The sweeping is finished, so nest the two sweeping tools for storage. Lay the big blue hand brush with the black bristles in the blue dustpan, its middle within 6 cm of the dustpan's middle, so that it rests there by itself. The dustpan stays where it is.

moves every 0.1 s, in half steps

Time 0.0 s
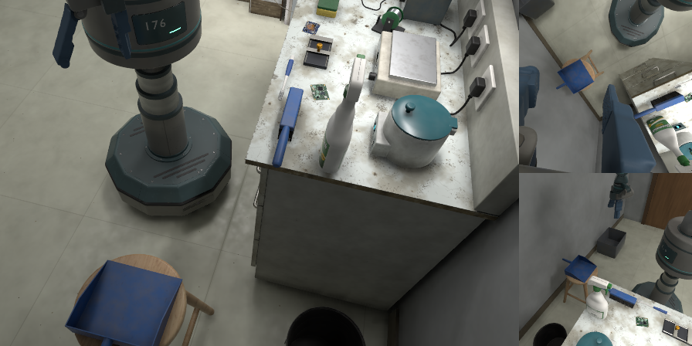C555 R445623398500600500585500553090e433497470

R500498503500500500480
R517498499498502499500
R541498493497504500500
R573502492493510499500
R600506495490514499500
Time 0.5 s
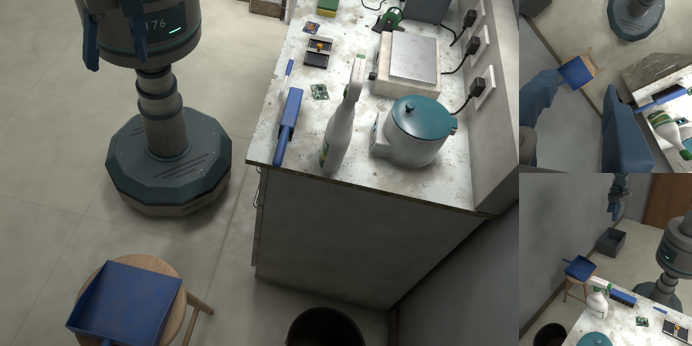C555 R455624396500600497587501548070e436498470

R615508502487518497500
R617512512484520497500
R614518525483524496500
R611522533483526496500
R608524541483526496500
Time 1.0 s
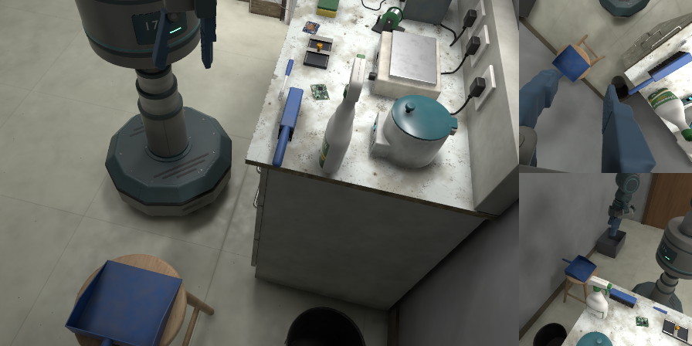C555 R484629401499599484595505530070e448499471

R605528547481528494500
R600530553480528496500
R596534557480528496500
R592536559481528494500
R589540562481528494500
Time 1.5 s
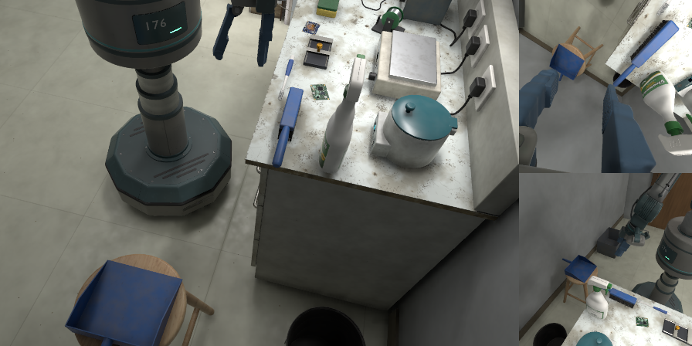C555 R509638414496595468600506505070e464502475

R584544565481528494500
R581548565481528494500
R577554564484526494500
R574560564486522495500
R567568561487520497500
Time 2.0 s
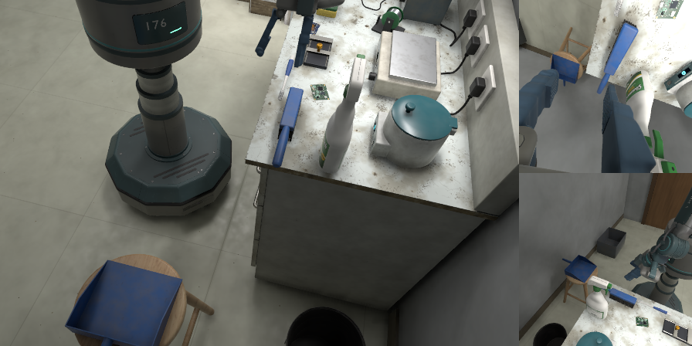C555 R530652430490589455599503483070e486513481

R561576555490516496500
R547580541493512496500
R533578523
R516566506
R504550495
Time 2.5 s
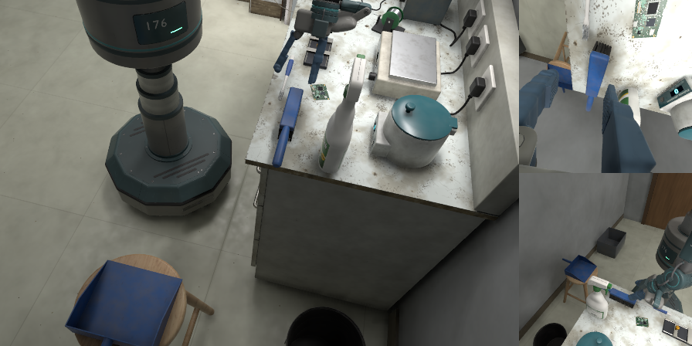C555 R539671437488587452597501476070e504529483

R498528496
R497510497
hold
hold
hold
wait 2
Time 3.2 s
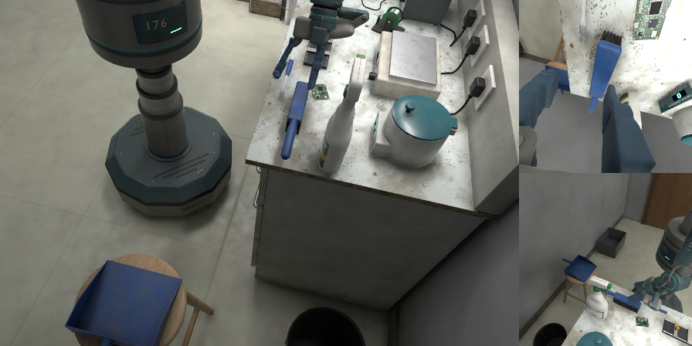C555 R539674437488587452597500476070e505532482

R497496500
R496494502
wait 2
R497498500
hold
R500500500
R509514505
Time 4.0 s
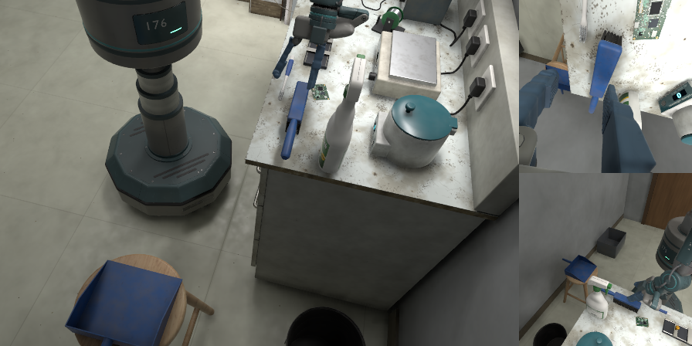C555 R539674437488587452597500476070e505532482

R518532507500498500500
R513548498
R502552486
R491546479
R490538481
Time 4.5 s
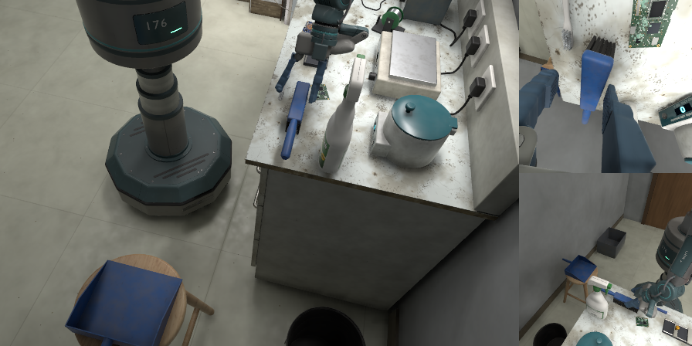C555 R541685435488587452597501477070e511541479

R491526486
R492518491
R494506495
hold
hold
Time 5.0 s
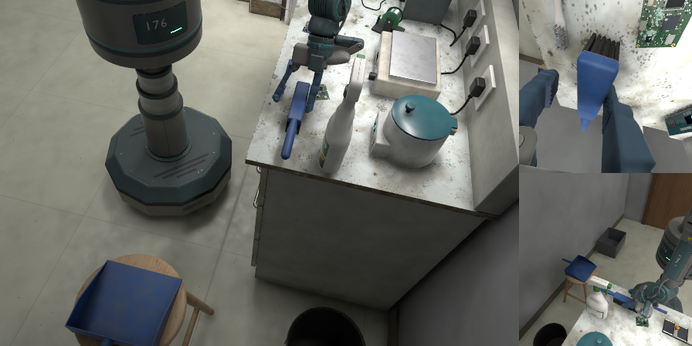C555 R540689432489587452597500477070e512545477

R499498502
R499498502500500500460
R497498500500500500460
R497498500500500500460
R497498500501500498460
R497496500501500498460
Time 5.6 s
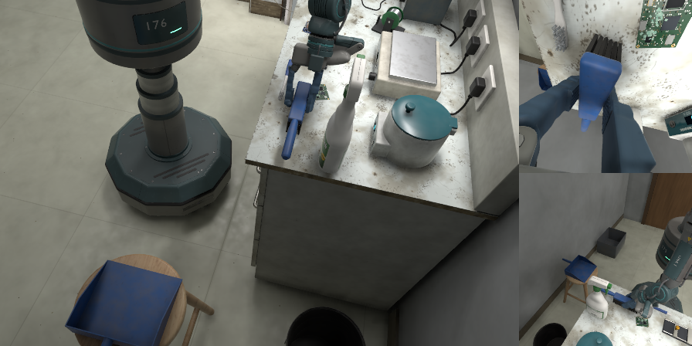C555 R540690433489587452597500477035e512545477

R497496500500500500490
R497496500500500500490
R499498502500500500490
hold
R496484499
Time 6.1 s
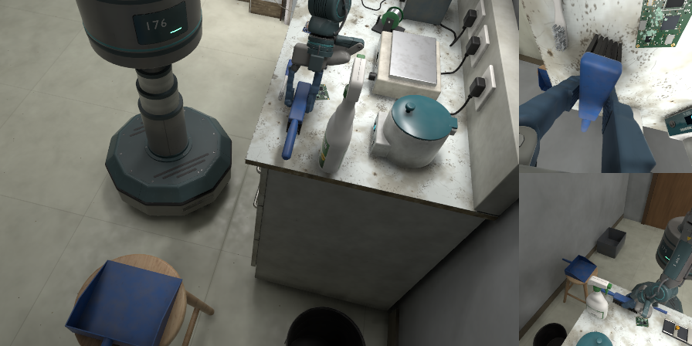C555 R540690432489587453597500477035e512545477

R493464496
R476446482
R455438463
R436446442
R421462429497500500500
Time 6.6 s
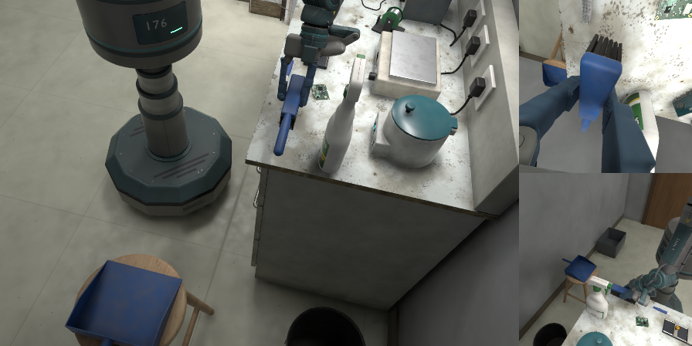C555 R533678426489588453597500477035e503534473

R415484421
R414496419496500502500
R414504419
R412510421
R412516421497500500500
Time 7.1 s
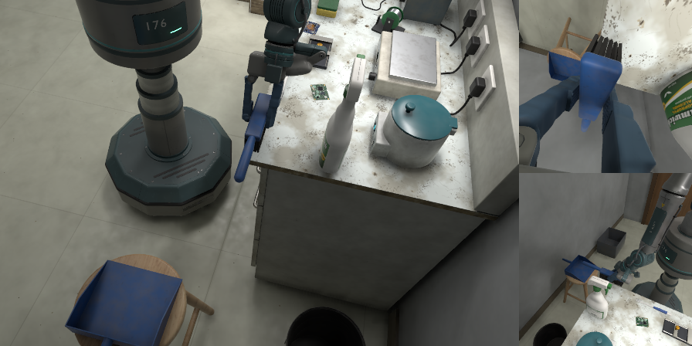C555 R512678405489587452597500478035e492532458

R412522421496502502500
R414524422494502500500
R415528424
R417532425496500502500
R417534425496500502500
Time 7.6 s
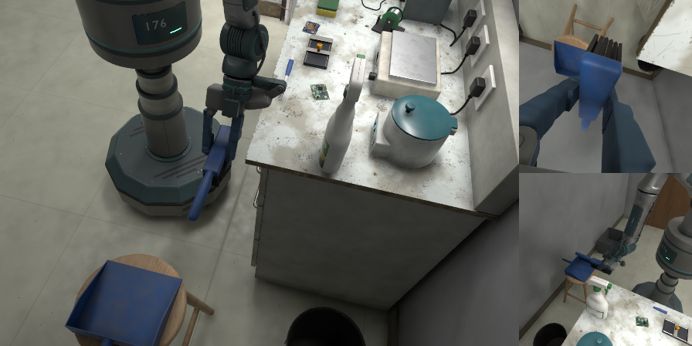C555 R490685386488586450597500477035e480539441

R420536425
R420540428496500502500
R421544426
R423546427494500500500
R424550429
